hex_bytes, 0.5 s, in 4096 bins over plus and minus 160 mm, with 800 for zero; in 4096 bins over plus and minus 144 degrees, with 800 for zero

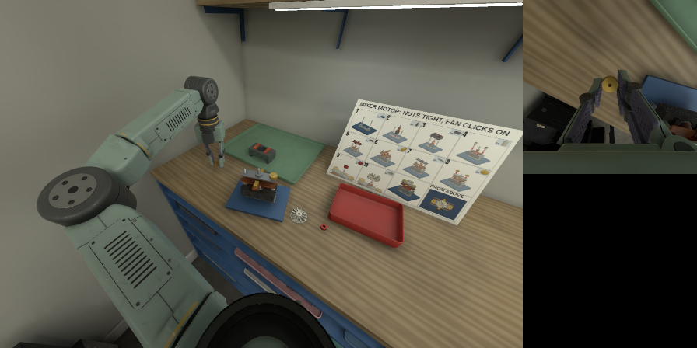R -166 398 520, 0 100 -1, 100 0 0, 22. Base. Head 3 42. Camera 1350, 0 67 74, 100 0 0

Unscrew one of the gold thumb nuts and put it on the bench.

94E63FAD1801803A58E53800800800800800
